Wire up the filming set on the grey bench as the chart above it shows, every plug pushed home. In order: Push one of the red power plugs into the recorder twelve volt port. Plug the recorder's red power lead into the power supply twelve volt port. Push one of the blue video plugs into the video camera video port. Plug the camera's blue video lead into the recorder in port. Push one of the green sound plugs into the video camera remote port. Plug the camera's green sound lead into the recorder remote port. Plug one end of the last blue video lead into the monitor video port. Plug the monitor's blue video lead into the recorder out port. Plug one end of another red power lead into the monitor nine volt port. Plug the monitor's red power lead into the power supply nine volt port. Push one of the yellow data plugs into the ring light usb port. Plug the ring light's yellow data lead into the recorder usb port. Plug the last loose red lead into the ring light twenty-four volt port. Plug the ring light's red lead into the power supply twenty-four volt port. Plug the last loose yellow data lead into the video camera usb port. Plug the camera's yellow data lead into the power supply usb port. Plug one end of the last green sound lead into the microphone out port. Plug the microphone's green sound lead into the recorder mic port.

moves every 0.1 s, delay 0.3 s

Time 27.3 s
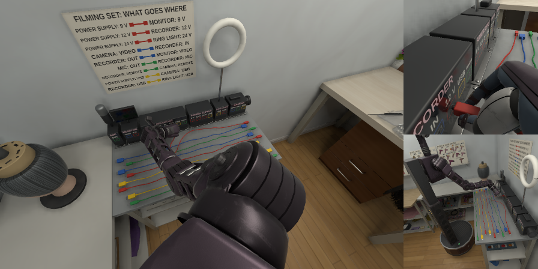C552 R466657389482577561595497532000t510532603i513551605m506538552r491536547l482535543e491612302 E441552

R498499501
R499499499t506520492i504478491
R499500499t502507498i501492498
Rt499499500i499501500
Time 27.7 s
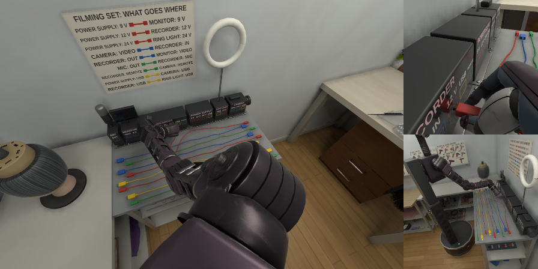C552 R466657389482577561595497532000t508532603i513551605m506538552r491536547l482535543e491612302 E441552

Rt499497500i499503500
Rt500496500i500504500
R500499499
Ri500500499
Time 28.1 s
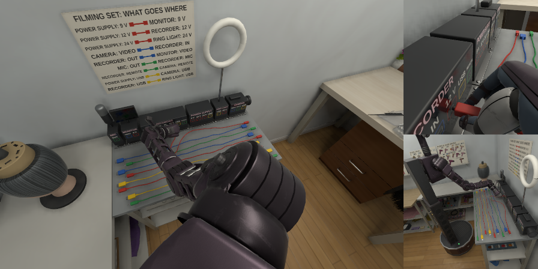C552 R466657388481577561595497532001t509531603i513552606m506538552r491536547l482535543e492612300 E441552

Rt501498500m500500502r500499501l500500501
Rt502497501i500499500m500499505r500498503l500499503
Rt503497501i500501501m500498506r500499505l500499502
Rt503497501m499499505l501499504
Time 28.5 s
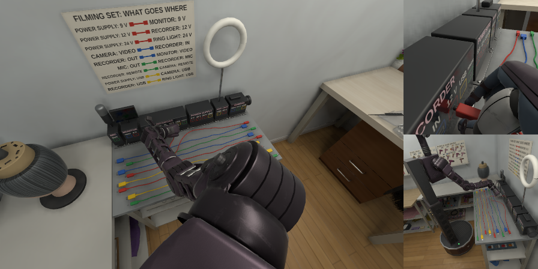C552 R466657388481577561594497533007t509527603i513556605m506538552r491536547l482535543e492612300 E441552

R502499496m499501503r500500502l500500503
R503499493m500501503r500500502
R504499492m500500502
R503498493m500500502r500500502l501500501
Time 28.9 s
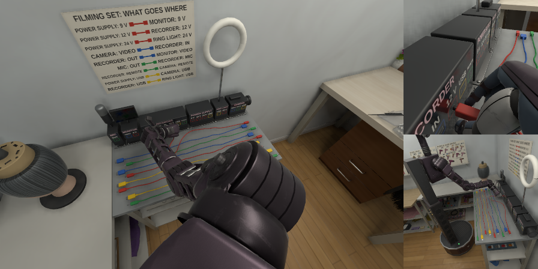C552 R466657388481577561594497533009t511524604i513556606m506536558r491534551l482534546e492612300 E441552

R502498495m500500502
Rr500500502
Rl500499501
hold
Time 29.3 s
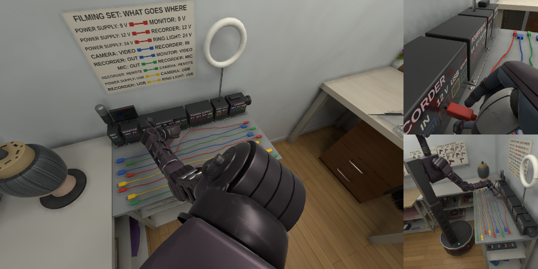C552 R468657386481577561594497533010t512523604i513556606m505536561r491534553l481534548e494614297 E441552

hold
R500500499t500505500i500493500
hold
R499500499t500505500i501492499
Rt500505500i501492499
Rt501503499i501494499
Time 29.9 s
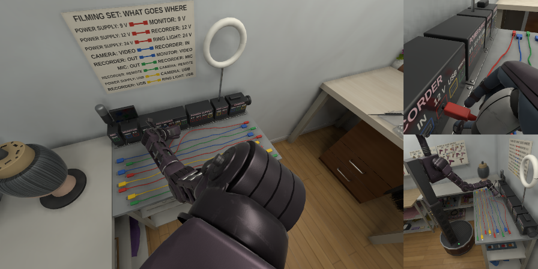C552 R468657385481577561594497533010t512523605i513556606m505536563r491534555l482533550e494615297 E441552

Rt501508497i502491497m500500498r500500499l501500499
R500499500t501513495i502487494m500500497r500500497l501500498
R500498500
R500497501i502488495m500500497l501500498
